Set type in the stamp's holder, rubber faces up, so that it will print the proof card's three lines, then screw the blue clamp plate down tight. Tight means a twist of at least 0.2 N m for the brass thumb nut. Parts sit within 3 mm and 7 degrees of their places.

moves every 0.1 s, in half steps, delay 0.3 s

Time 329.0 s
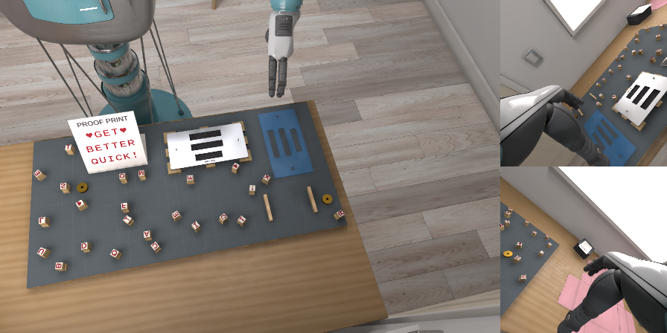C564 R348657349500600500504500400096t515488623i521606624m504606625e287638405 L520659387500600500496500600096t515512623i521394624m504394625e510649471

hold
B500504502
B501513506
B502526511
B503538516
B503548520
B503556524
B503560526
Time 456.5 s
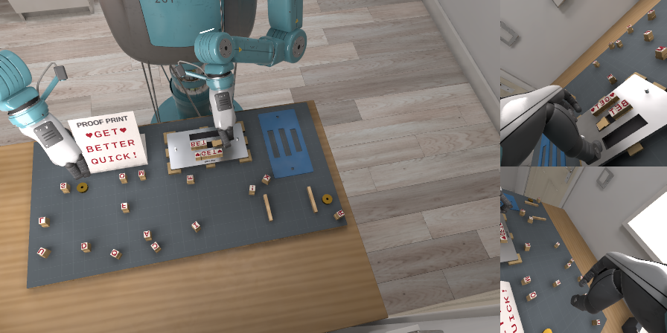C564 R420672331500600500561500421011t515529624i515565626m506544574e344623389 L491700369500600500470500595036t516491619i516423608m507457574e533686435

Lt501491499i499500500
Lt500500499i501505498m500500499
Li500501500m500499500
Lt500499500
Lm500500501
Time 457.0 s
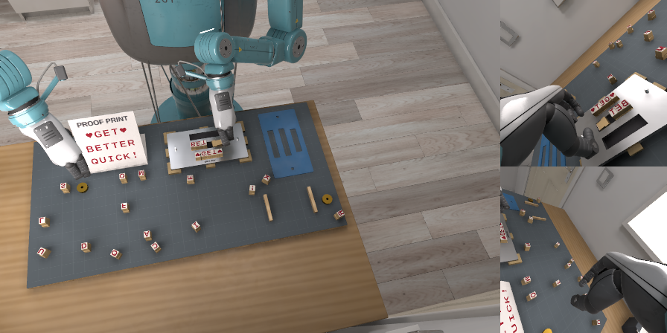C564 R420672331500600500561500421011t515529624i515565626m506544574e344623389 L491700369500600500470500595014t517475607i517434608m507457574e533686435

Lt501496500
Lt500498499i500503499
Lt501493497i502508496m500500497
Lt500499500i500501500m499500500
Lt500500501i499497501
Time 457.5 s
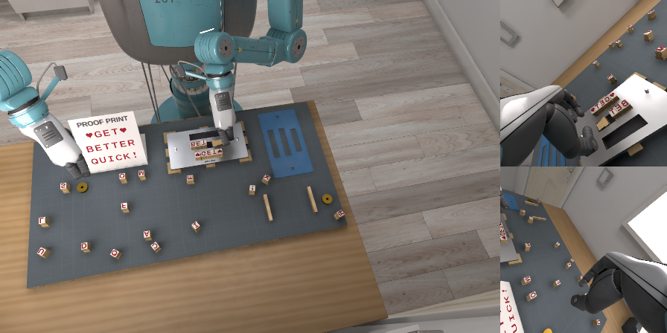C564 R420672331500600500561500421011t515529624i515565626m506544574e344623389 L491700369500600500470500595012t517473606i517435608m507457574e533686435

Li499495502m500500502
hold
hold
hold
hold
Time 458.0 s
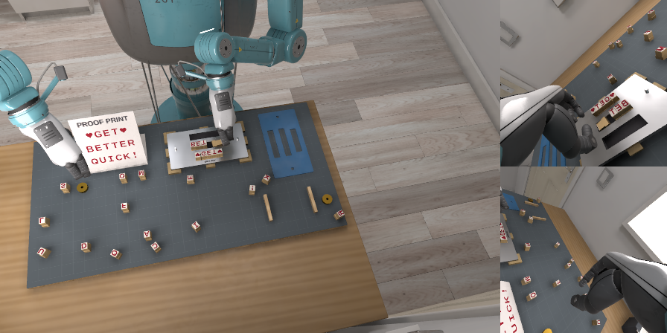C564 R420672331500600500561500421011t515529624i515565626m506544574e344623389 L491700369500600500470500595009t517471606i518436607m506457574e533686435

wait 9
L500502500
L500506500
L500508500
L500510500
L500512500
L500514500
L500514500
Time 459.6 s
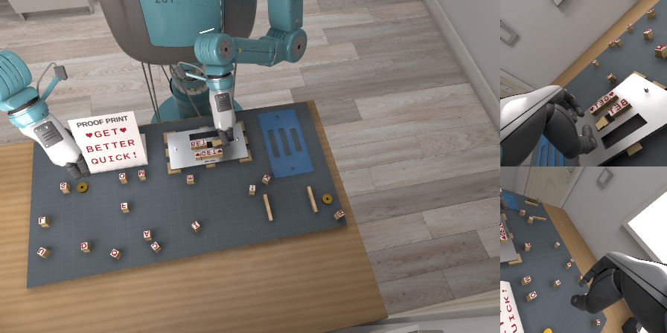C564 R420672331500600500561500421011t515529624i515565626m506544574e344623389 L491701369500600500470500595010t517471606i518435608m506457574e533686435

L500512500
L500512500
L500512500
L500510500
hold
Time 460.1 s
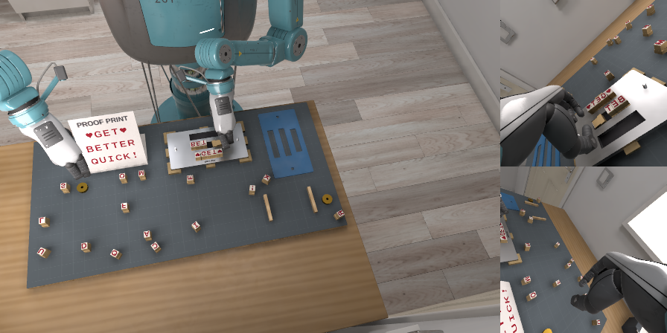C564 R420672331500600500561500421011t515529624i515565626m506544574e344623389 L491704369500600500470500595010t517471606i518435608m506457574e534686437

L502502500
hold
hold
hold
L498502500500492500500
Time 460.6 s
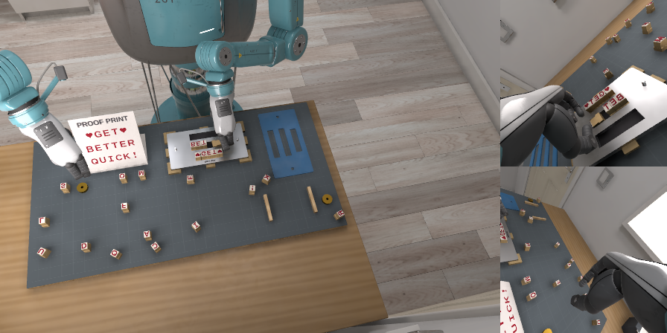C564 R420672331500600500561500421011t515529624i515565626m506544574e344623389 L491706369500600500470500595010t517471606i518435608m506457574e534687438

L494504499500478500500
L492506501500468500500
L492506501500464500500
L494508501500472500500
L496510501500486500500
L498512500
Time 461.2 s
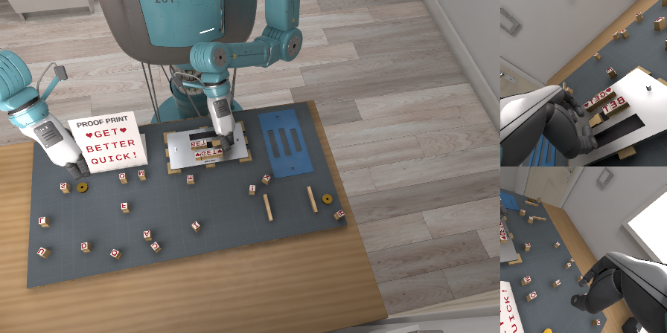C564 R420672331500600500561500421011t515529624i515565626m506544574e344623389 L491707369500600500458500591010t517471606i518435608m506457574e529687438

L500512500
L500510500
L500508500
L500508500
L500506500
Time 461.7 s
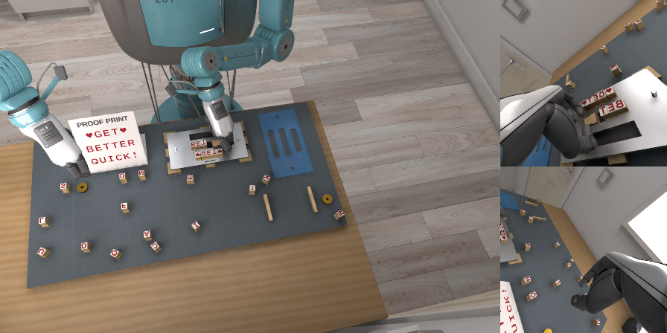C564 R420672331500600500561500421011t515529624i515565626m506544574e344623389 L490710369500600500446500584010t517471606i518435608m506457574e525688438

L500504500
L500504500
hold
L500502500
hold
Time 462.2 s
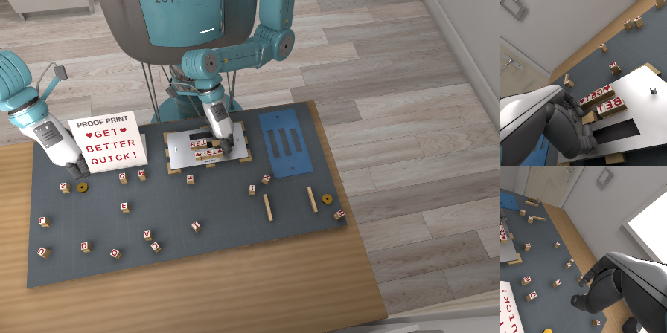C564 R420672331500600500561500421011t515529624i515565626m506544574e344623389 L490711369500600500446500584010t517471606i518435608m506457574e525688439

L500502500
L500504500
hold
hold
L500500500i499500501
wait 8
Li499499501
hold
Lt500497500i500503501
Lt500495500i500505500
Li501505500
Lt500497500i500500499
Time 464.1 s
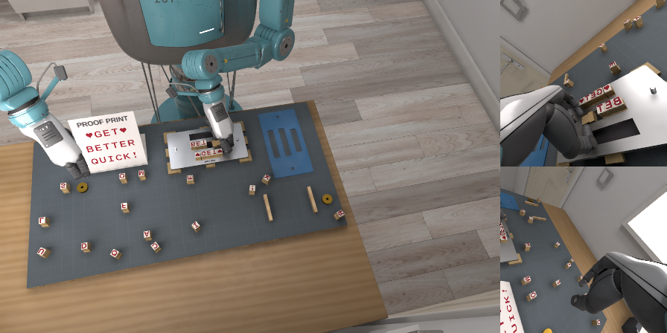C564 R420672331500600500561500421011t515529624i515565626m506544574e344623389 L490712369500600500446500584010t517471606i518436608m506457574e525688439

Lt500498500
Li500499500
Lt500498500
Lt500498500
L500502500t500498500
L500504500t500501499i500501499
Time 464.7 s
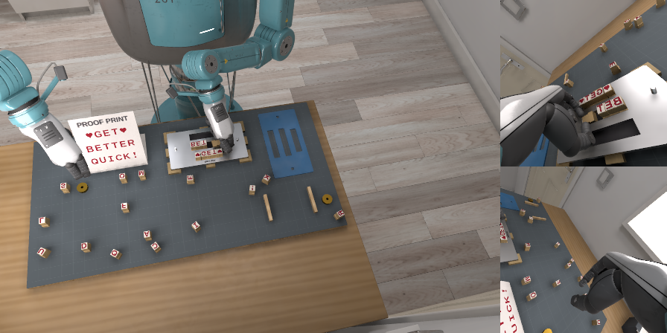C564 R420672331500600500561500421011t515529624i515565626m506544574e344623389 L490712369500600500446500584004t517465606i518437607m506457575e525688439

Lt500499498i500504498m500500498
L500502500m500500497
Lt501498499m500500497
Lm500500497
Lt501497499i501504499m500500497
Li501505499m500500497
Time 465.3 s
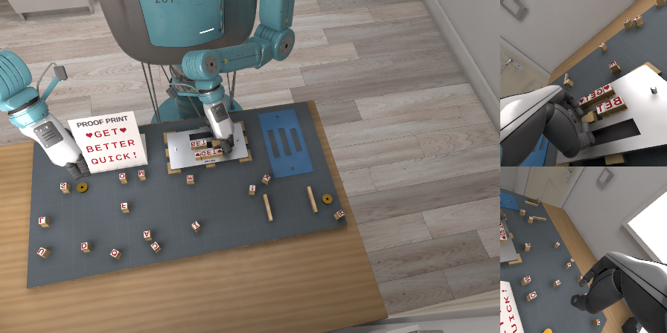C564 R420672331500600500561500421011t515529624i515565626m506544574e344623389 L490712369500600500446500584003t517465606i518437607m506457572e525688439

Lt501496498i501505498m500500497
Lt501495498i501506498m500500497
Lt500498499i500503499m500500499
L500500500t500501500i500499500m500500502
L500498502496500497500
L497498504491500495500t500502500i500498500
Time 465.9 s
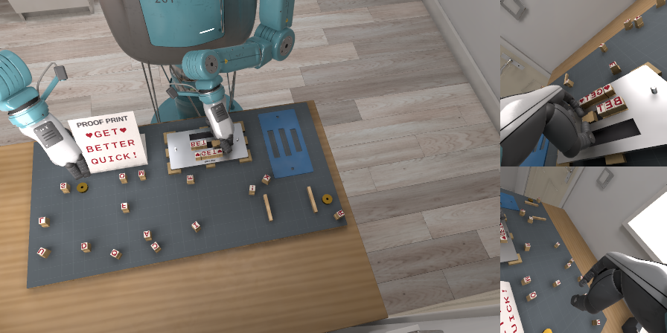C564 R420672331500600500561500421011t515529624i515565626m506544574e344623389 L490712369500600500446500584003t518465606i518438607m507456567e525688439

L497500504491500495500t500502500
L500502502i500499500
hold
L500504500
hold
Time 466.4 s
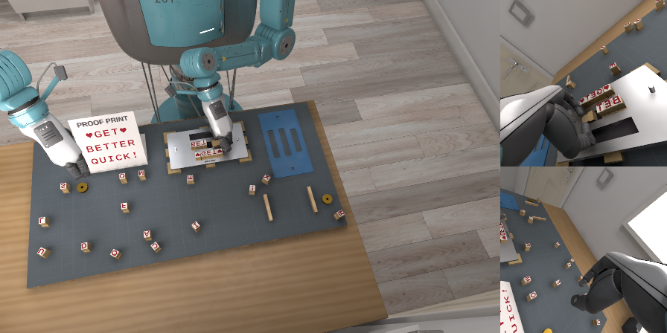C564 R420672331500600500561500421011t515529624i515565626m506544574e344623389 L490711369503600495447506584006t517467606i518435607m507456569e526688440

L500502500
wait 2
Li499500500m500500503
Lt500496501m500500505
hold
Lt500497501
hold
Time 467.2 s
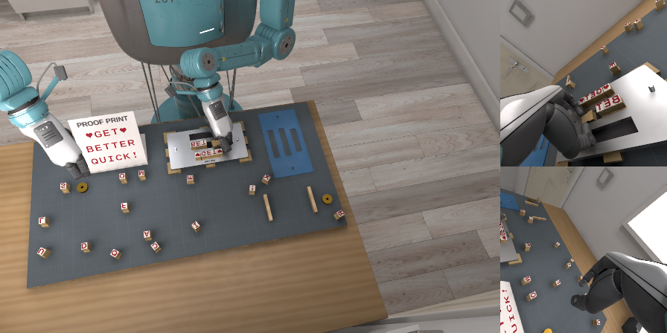C564 R420672331500600500561500421011t515529624i515565626m506544574e344623389 L490712369503600495446506584006t517467605i518435607m507457571e526688440

hold
Lt500503500
Lt501502499i501503499m500500499
Lt501501499m500500497
L500502500i500504499
Lt500499500i500503499m500500497
Lm500500497
Lt500498500i501503499
L500502502i501504499m500500497
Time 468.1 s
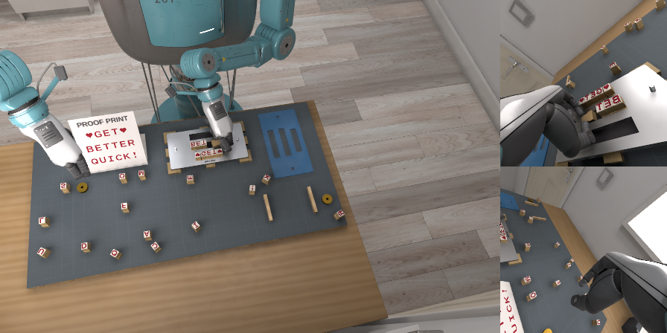C564 R420672331500600500561500421011t515529624i515565626m506544574e344623389 L490712369503600495446506584003t518465605i518436607m507456571e526688440

Lt500497499
L500504500i500505498m500499498
Lt500496499i500506498m500499498
Lt500496498i501507497m500499498
Lt500495498m500500498
Lt501495498m500500498
Lm500500498
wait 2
L500502500
L500500500
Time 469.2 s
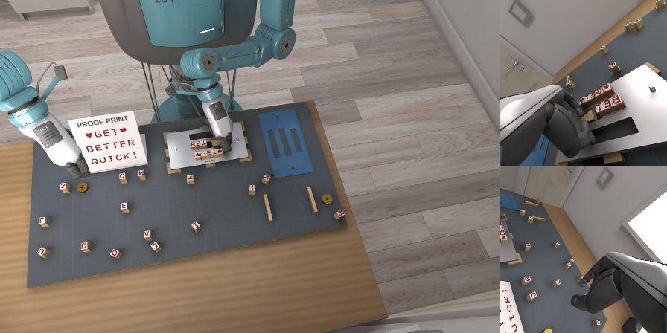C564 R420672331500600500561500421011t515529624i515565626m506544574e344623389 L490712369503600495447506584003t518464605i518437607m507455564e526688440

L500498500
L500496500
L500494500
L500494500
L500492502
L500490502
L498490500t501494497
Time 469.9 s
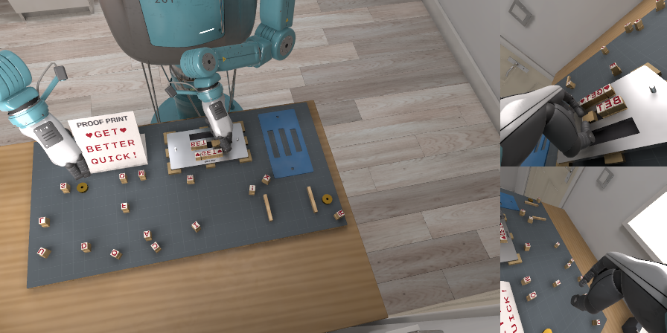C564 R420672331500600500561500421011t515529624i515565626m506544574e344623389 L490711369503600495447505584003t518464606i518437607m507455563e526688440

L498490500
L500492502i501506498
L500494502
L500496500t499507503i499497503m500500502
Lt499502504i500501503m500501511
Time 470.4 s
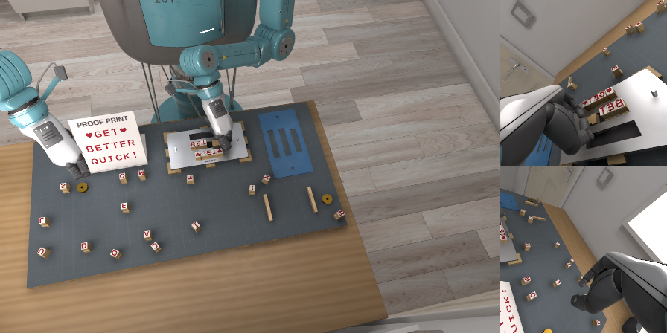C564 R420672331500600500561500421011t515529624i515565626m506544574e344623389 L490709369503600495446505584000t519459603i519442605m507455563e525688440

hold
Li500504501
R504502503t500501500i500499500 L500498500t499496500i500505500
R515506508500504500500 L500486500t500500499i500501500
R530514518500506500500 L500472500t500497498i500503498m500500499
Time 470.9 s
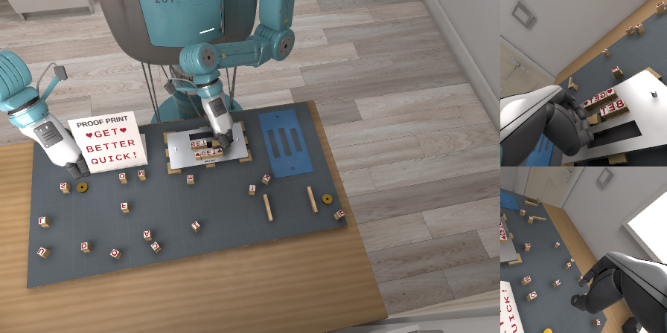C564 R420672331500600500561500421011t515529624i515565626m506544574e344623389 L490708369503600495446506584000t518461606i519444608m507457573e525688439

R556524532500512500500 L502452500t501493496i501506496m500500497
R578534546500516500500 L508438499500502500500t501492496i501507496
R589538553500520500500 L527440496502510500500t501495498i501505498m500500497
R593542556500520500500 L548448493502518500500t500499500i500501500m500500497
R595542556500520500500e587552444 L574456489502526500500i501500500m500500497e570490490
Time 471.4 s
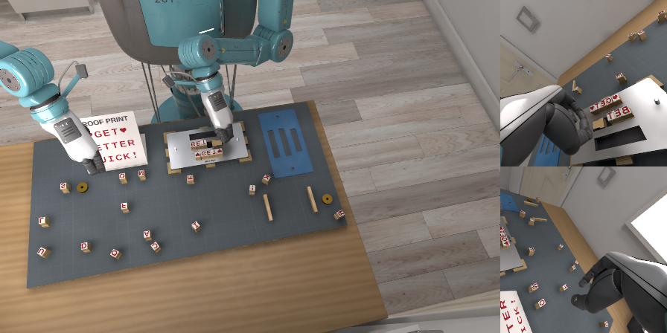C564 R429676336500600500556500417009t515530624i515564626m506544574e346625386 L490701369503600495447506584000t518458605i519447607m507456572e524687437

R597540556500520500500e600554448 L593462487502532500500t500499499i500500499m500500497e591486499
R597540556500522500500e612558455 L603464487502536500500i500501499
R595542558500522500500e620560469 L603464487504536501500
R593542558498520500500e624560482 L601464486504536501500m499500500
R591542556498518500500e622556495 L601464486502536500500
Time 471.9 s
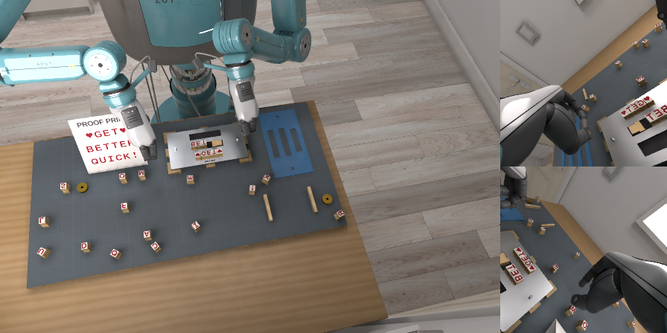C564 R453687351500600500540500408009t515530624i515564626m506544574e366638372 L507688367501600496466504594000t518458606i519447607m507456568e537685434

R578540546500516500500e604546505 L601464486502536500500m500500501
R560536535500512500500 L601462486502536500500
R533526521500508500500 L597464486502536500500
R513514508 L587466488502532500500
R502506502 L564474491502524500500
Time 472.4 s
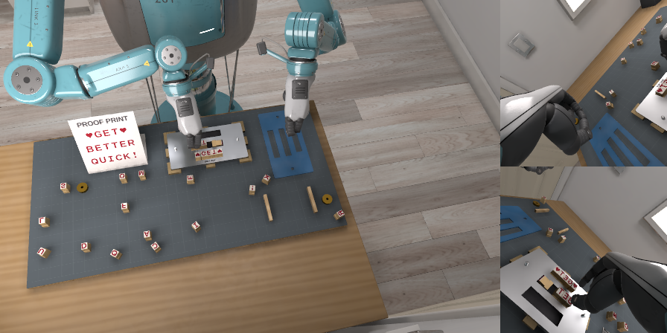C564 R476697364500600500524500403009t515530624i515564626m506544574e397653368 L534679363501600499499501600000t518459606i519447607m506456568e560677437

L541486494502516500500
L521494497
hold
hold
Lt500498500
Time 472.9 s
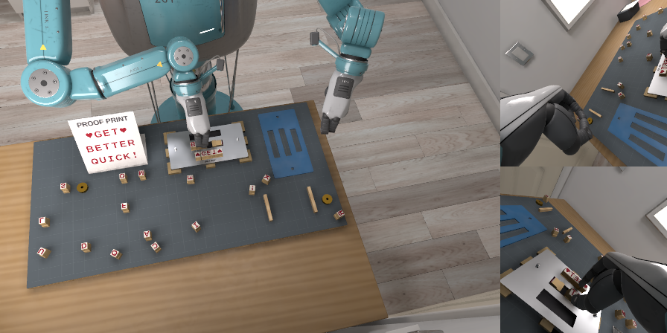C564 R479700366500600500521500402009t515530624i515564626m506544574e403656370 L552672361500600500521500598000t518459606i519447607m507456568e572667439

R500502498
R500508498
R498512500
R498512500
R500512500
R500512500
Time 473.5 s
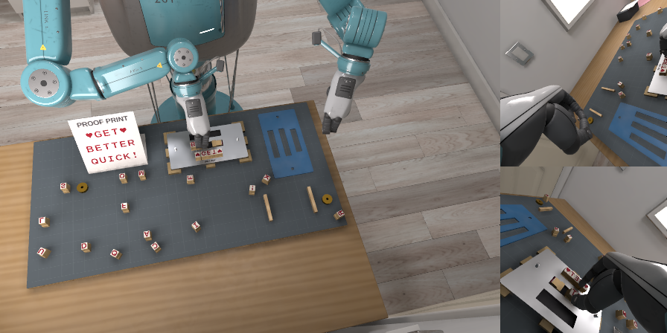C564 R479701366500600500521500402009t515530624i515564626m506544574e403656370 L552672361500600500521500598000t517458606i519446607m507456568e573667439

R500512500 Lt500499499
R500512500
R500510500
R502506500
hold
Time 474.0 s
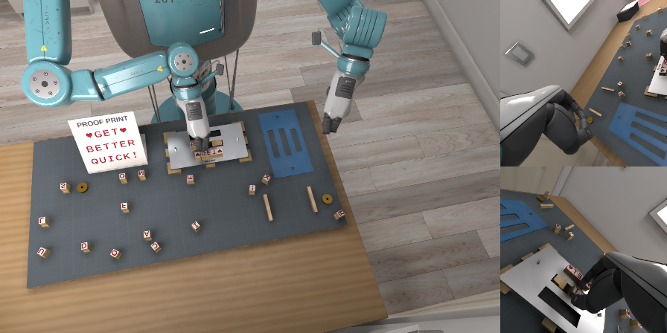C564 R479704366500600500521500402009t515530624i515564626m506544574e402658371 L552672361500600500521500598000t517458606i519446607m507456568e573667439

hold
hold
Rt500503500i500497500
Rt500505500i500495500
hold
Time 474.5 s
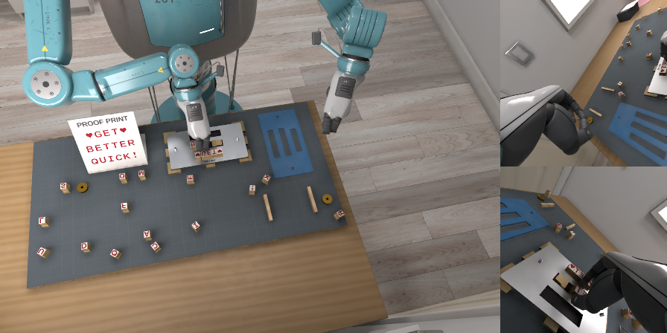C564 R479705366500600500521500402009t515530624i515563625m506544574e402658371 L552672361500600500521500598000t517458606i519446607m507456568e573667439

Rt500503499i500497499
R498498500t500507497i501493497m500500498
R498494500t501512496i502488496m500500497
R500488500m500500497
R500482500i502489496m500500497
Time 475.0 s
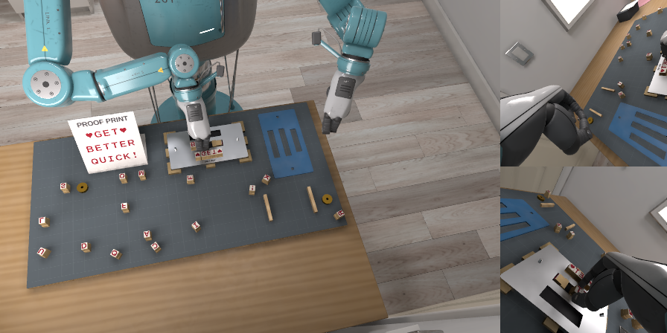C564 R479705366500600500521500402004t515533624i516560625m506544574e402658371 L552672361500600500521500598000t517458606i519446607m507456568e573667439

R502480502t501512496m500500497
R498480502m500500497
R487476504m500500497e491486491
R470474510
R445484518t501511497m500500497
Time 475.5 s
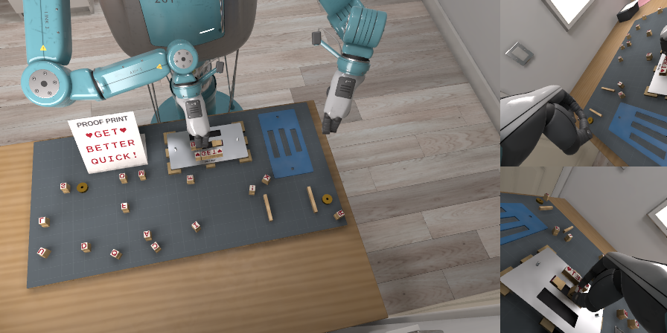C564 R479702366500600500522500402003t515534624i516559625m506544569e402657370 L552672361500600500521500598000t517458606i519446607m507456568e573667439

R428500522
R436516521m500500497
R457524516
R479522507
R492516501t502512496m500501498
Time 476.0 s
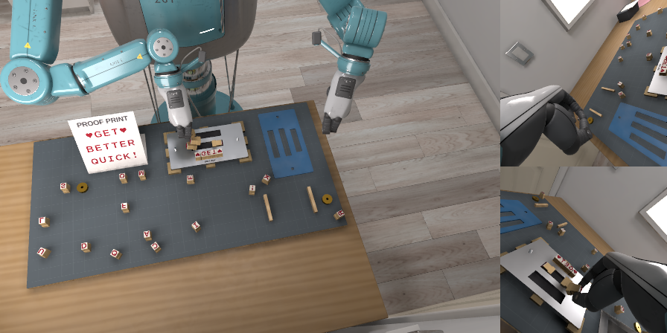C564 R467698370501600500522500402003t515534624i516559625m506544565e393655370 L552672361500600500521500598000t517458606i519446607m507456568e573667439

R500512500
R500510500
R500506500
R500504500
hold
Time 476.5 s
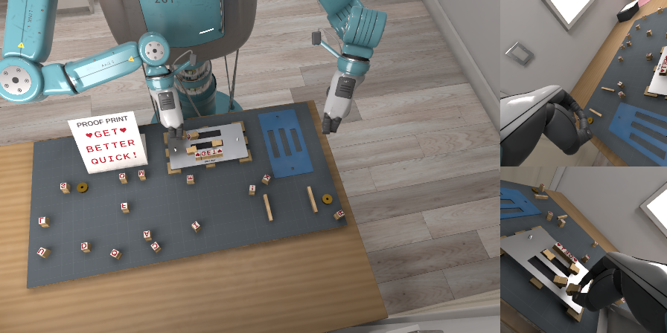C564 R463703371500600500521500402003t516534624i516559625m506545562e387657373 L552672361500600500521500598000t517458606i519446607m507456568e573667439

hold
hold
Rt501506498i501494498
R500498500t499500500i500499500
R500496500t500499500i500501500
R500496500t500499500i500502500
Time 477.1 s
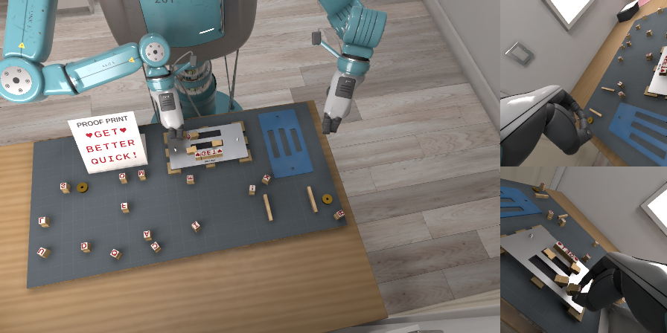C564 R463703371500600500521500402003t516534624i516559625m506545562e387657373 L552672361500600500521500598000t517458606i519446607m507456568e573667439

R500494500t500499500e501492494
R500492500
R504484499
R511476495
R530480486t500499500i499501500m500500502
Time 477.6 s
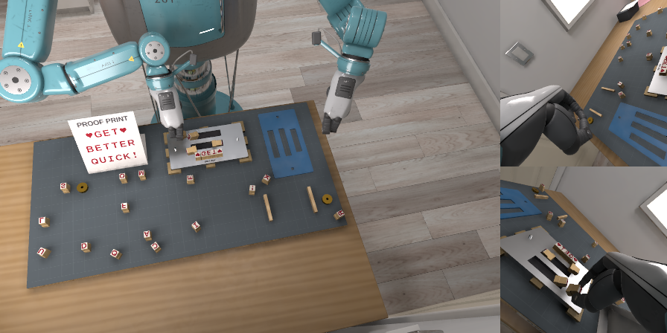C564 R463702371500600500522500402007t516532624i516561625m506545562e387657372 L552672361500600500521500598000t517458606i519446607m507456568e573667439

R548490477i499502500m500500504
R554500473t500498500m500498508
R548508477m500499504
R530510486i500501500m500498505
R513508494m500499504
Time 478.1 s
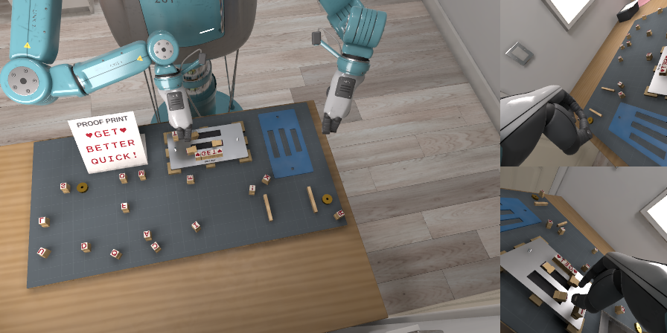C564 R470698368500600500521500402008t515531624i515563625m506545565e393655370 L552672361500600500521500598000t517458606i519446607m507456568e573667439

hold
R500502500
Rm500501502
hold
hold
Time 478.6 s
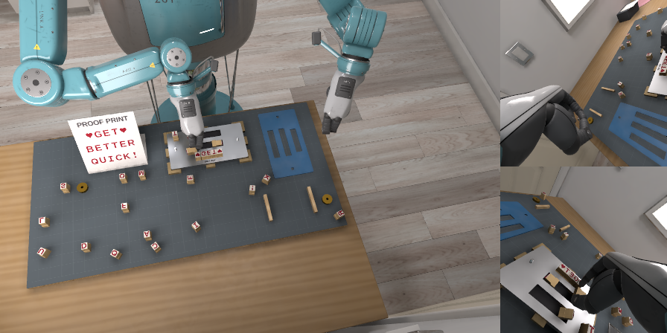C564 R475700365500600500521500402009t515530624i515564625m506543572e399656370 L552672361500600500521500598000t517458606i519446607m507456568e573667439

R500496500t500498500i500501500e503492494
R500492500m500500501
R502486498500496502500
R503482494500488502500
R508486487497472506500
R511492479496452512500
R512498473494436513500
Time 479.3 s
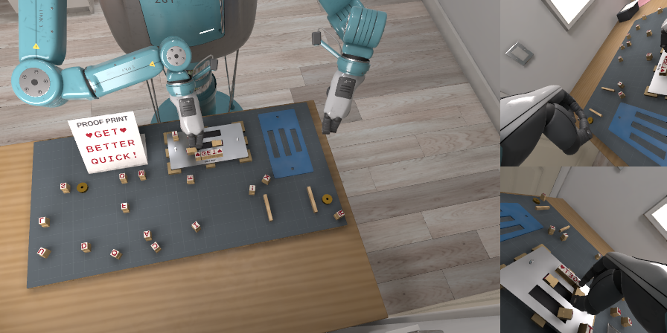C564 R475699365500600500522500403011t515528624i515565625m506543574e399655369 L552672361500600500521500598000t517458606i519446607m507456568e573667439

R512498471492426513500e468450481
R512500475488420512500e468448483
R509500477486420512500e469452488
R505500482484420510500e469460491
R502500484485420508500e471456492
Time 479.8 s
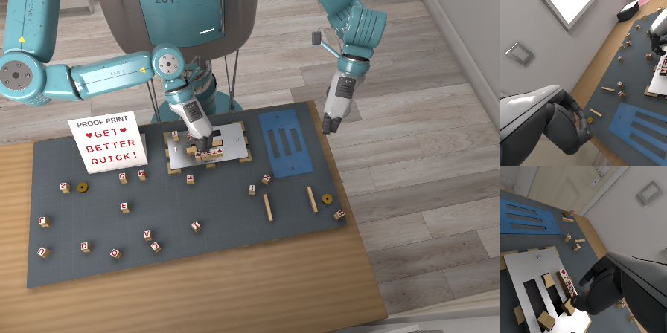C564 R478697360492599493563500423012t515528624i515565625m507543574e394646365 L552672361500600500521500598000t517458606i519446607m507456568e573667439

R500502488485420504500e473452492
R497500490484422502500e477448493
R493502495482420499500e483442491
R490502497484422498500
R492500499486438496500
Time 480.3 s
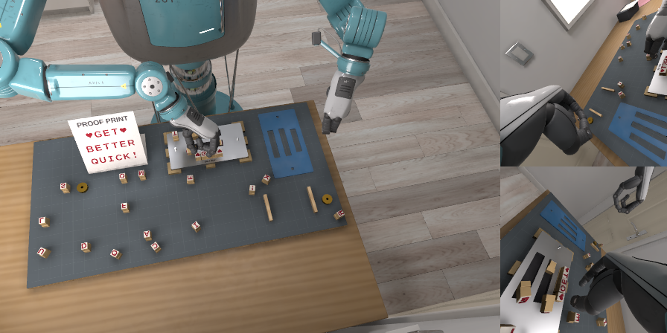C564 R480697354496596473599500485012t515528624i515565625m507543574e387634362 L552672361500600500521500598000t517458606i519446607m507456568e573667439

R494498499491454495500
R494500501492460497500e517452494
R494500497492462497500e500490500
R492502501493456495500e472548510
R489502506493450493500e457588520
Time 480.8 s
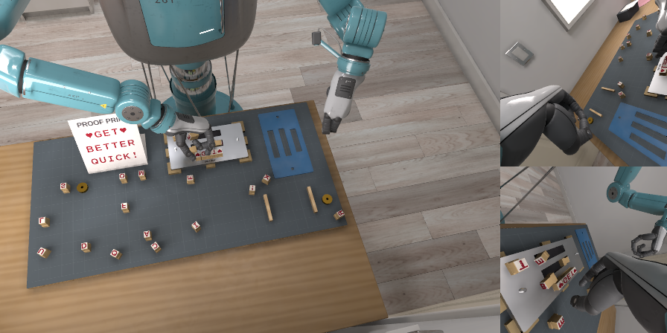C564 R478697353518592464590500543012t515528624i515565625m507543574e386618360 L552672361500600500521500598000t517458606i519446607m507456568e573667439

R487502506491444491500e467586521
R483502508492434489500
R480502509492424485500
R478502511492420483500
R476502513494420483500e529522498
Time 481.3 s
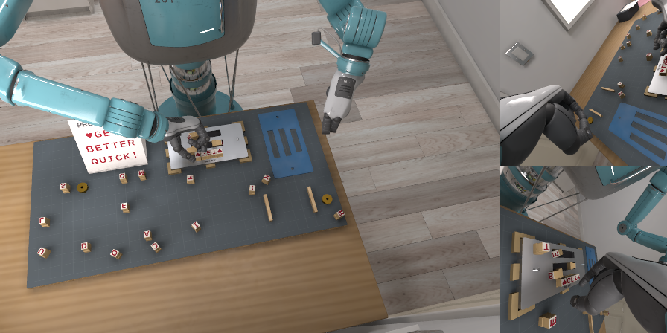C564 R477697354537588469565500576012t515528624i515565625m507543574e380629363 L552672361500600500521500598000t517458606i519446607m507456568e573667439

R478504515496422483500e539514494
R477506517498426484500e546512492
R482514514500444488500e541512494
R489520508501462492500
R493522505500480498500
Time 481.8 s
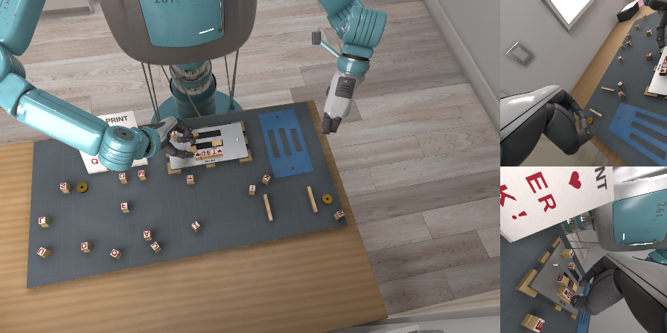C564 R472697358562579500501499600012t515528624i515565625m507543574e385638364 L552672361500600500521500598000t517458606i519446607m507456568e573667439

R498516502
hold
hold
hold
hold
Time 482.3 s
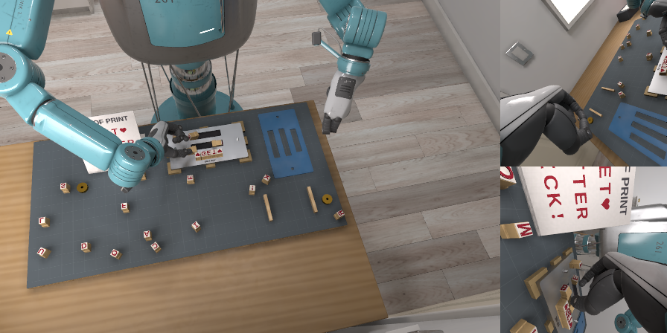C564 R469701361564574520471500596012t515528624i515565625m507543574e392641363 L552672361500600500521500598000t517458606i519446607m507456568e573667439

hold
R502502498
R503506496500496500500
R505508495500494500500
R505510497
R502512498
R500512500
